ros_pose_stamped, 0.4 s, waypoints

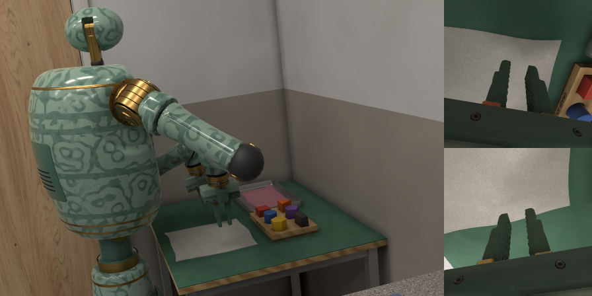R 277 -199 81, 3 0 -100, 93 -37 2, 20. L 340 -22 79, 18 -5 -98, 89 -41 19, 20. Base. Camera -539 -1502 656, 53 82 -22, 82 -56 -12
right_pose: {position: {x: 0.2765, y: -0.1989, z: 0.0809}, orientation: {x: 0.827, y: 0.562, z: 0.011, w: 0.006}}
right_gripper: {position: 0.0198}
left_pose: {position: {x: 0.3405, y: -0.0216, z: 0.0788}, orientation: {x: 0.836, y: 0.540, z: 0.062, w: 0.072}}
left_gripper: {position: 0.0203}
base: {forward: 0.0000, left: 0.0000, turn_left: 0.000}

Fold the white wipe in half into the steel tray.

right_pose: {position: {x: 0.2697, y: -0.2038, z: 0.0793}, orientation: {x: 0.827, y: 0.562, z: 0.004, w: 0.002}}
left_pose: {position: {x: 0.3333, y: -0.0257, z: 0.0765}, orientation: {x: 0.838, y: 0.538, z: 0.054, w: 0.069}}
